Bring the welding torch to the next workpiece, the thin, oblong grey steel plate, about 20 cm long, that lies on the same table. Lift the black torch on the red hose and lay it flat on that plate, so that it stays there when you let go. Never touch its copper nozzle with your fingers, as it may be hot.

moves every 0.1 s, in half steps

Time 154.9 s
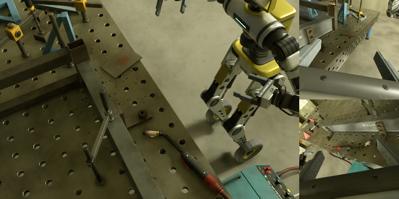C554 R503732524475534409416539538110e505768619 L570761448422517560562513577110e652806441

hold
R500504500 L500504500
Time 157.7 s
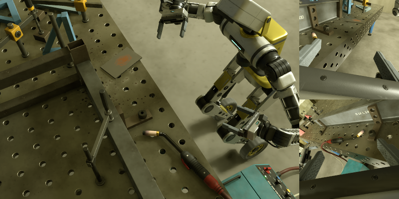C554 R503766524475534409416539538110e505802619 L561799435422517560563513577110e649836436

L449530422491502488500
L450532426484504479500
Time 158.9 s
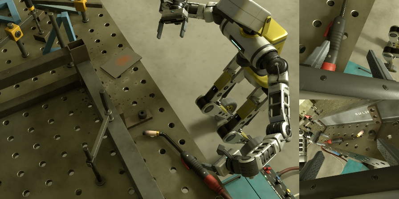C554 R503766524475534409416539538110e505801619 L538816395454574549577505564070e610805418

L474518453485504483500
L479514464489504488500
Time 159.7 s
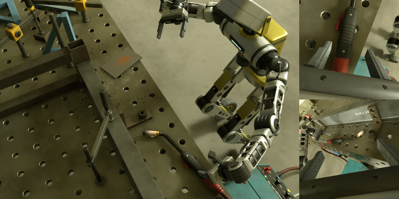C554 R503766524475534409416539538110e505802619 L534819389460580546578504562070e596795421

L493528498
L487548499
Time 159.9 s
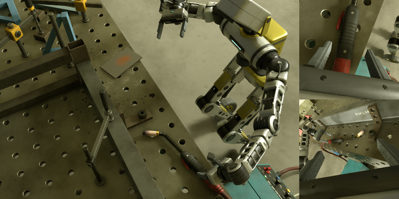C554 R503766524475534409416539538110e505802619 L533823389460580546578504562070e596796421

L485560500
L488556501
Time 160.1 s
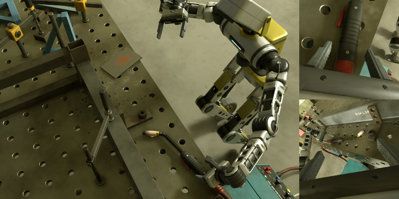C554 R503766524475534409416539538110e505802619 L532829389460580546578503562070e595798421

L493544504500500500485
L495532503
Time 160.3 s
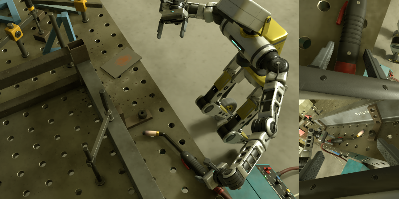C554 R503766524475534409416539538110e505802619 L531834389460580546578503562055e595801422

L497524503
L499514502
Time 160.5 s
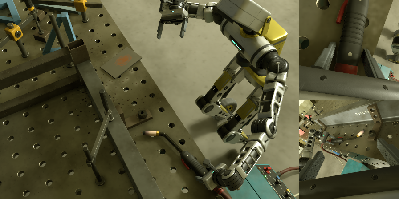C554 R503766524475534409416539538110e505802619 L531836390460580546578503562055e595802422

hold
hold
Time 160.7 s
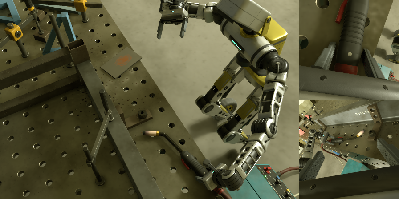C554 R503766524475534409416539538110e505802619 L531836390460580546578503562055e595803422

L500498500500498500460
L500500500500498500460
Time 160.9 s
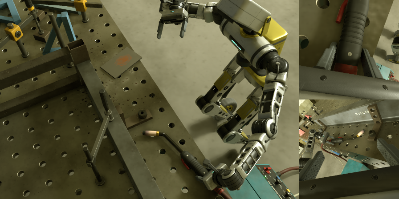C554 R503766524475534409416539538110e505802619 L531836390460579545578503563041e595803422

L500500500500500500460
L500500500500502500490
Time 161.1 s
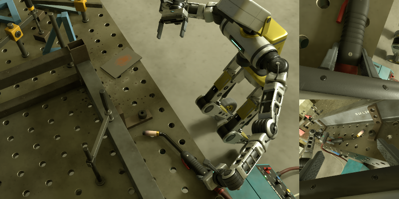C554 R503766524475534409416539538110e505802619 L531836390460579545578503563041e596803422

L500500500500502500490
L500500500500500500490
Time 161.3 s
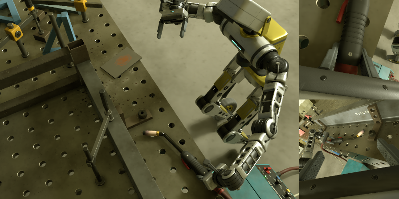C554 R503766524475534409416539538110e505802619 L531836390460580546578503563041e595803422

hold
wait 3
L500490500
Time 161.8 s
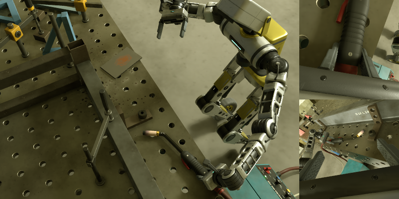C554 R503766524475534409416539538110e505802619 L531836390460580546578503563041e595803422

L500478500
L500460500
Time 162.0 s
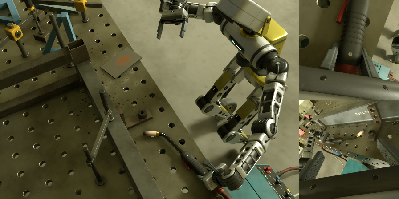C554 R503766523475534409416539538110e505802619 L531835389461580545578503563041e595803422

L500442502500502502500
L502432501
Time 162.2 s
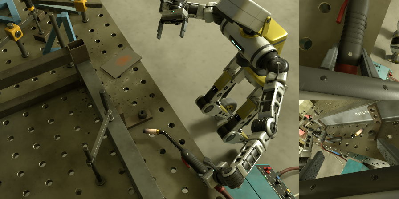C554 R503766523475534409416539538110e505802619 L531830389460580546578503562041e594800422

L504434501
L504448501
